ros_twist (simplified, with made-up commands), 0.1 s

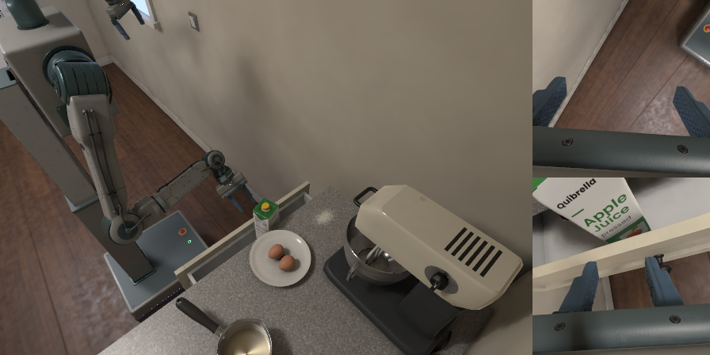R 360 -487 155, 17 -63 -76, -94 11 -31, 47. L 419 390 539, 26 -9 -96, -86 -47 -19, 110. Camera 13 -1095 1053, 40 55 -74, 78 -63 -4

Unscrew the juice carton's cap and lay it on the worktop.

right_twist: {linear: {x: -0.002, y: -0.021, z: 0.120}, angular: {x: 0.53, y: -0.77, z: -1.64}}
right_gripper: {position: 0.047}
left_twist: {linear: {x: 0.001, y: -0.005, z: 0.001}, angular: {x: 0.00, y: 0.00, z: 0.00}}
left_gripper: {position: 0.110}
